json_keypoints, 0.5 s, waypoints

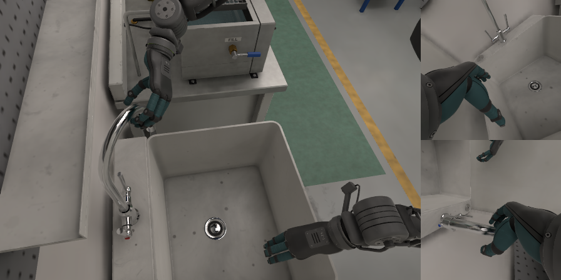R 788 -38 1169, 76 30 -57, -38 92 -2, 60, tips 15 9 124, 21 84 125, 4 84 125, -13 83 121. L 463 270 983, 0 0 -100, -100 0 0, 96, tips 15 12 123, 21 -106 124, 4 -106 125, -13 -107 122. Camera 710 365 1667, -13 -52 -85, -98 17 4
{"right": {"points": [696.3, -74.6, 1237.8, 803.0, -75.2, 1169.9, 772.6, -1.2, 1168.6], "thumb": [15.1, 9.4, 124.3], "index": [21.0, 84.3, 125.3], "middle": [4.0, 84.4, 125.2], "ring": [-12.8, 83.2, 121.3]}, "left": {"points": [462.8, 270.2, 1103.5, 404.8, 270.2, 983.5, 520.8, 270.2, 983.5], "thumb": [15.0, 12.0, 123.1], "index": [21.1, -105.7, 124.2], "middle": [4.0, -106.2, 125.3], "ring": [-12.6, -106.9, 121.5]}}

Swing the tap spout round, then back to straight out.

{"right": {"points": [651.6, -14.9, 1243.2, 754.4, -21.1, 1169.8, 729.7, 55.1, 1172.4], "thumb": [15.2, 9.7, 124.3], "index": [21.0, 83.8, 126.0], "middle": [4.0, 84.5, 125.2], "ring": [-12.8, 84.2, 121.8]}, "left": {"points": [463.0, 270.4, 1103.6, 405.0, 270.4, 983.6, 521.0, 270.4, 983.6]}}
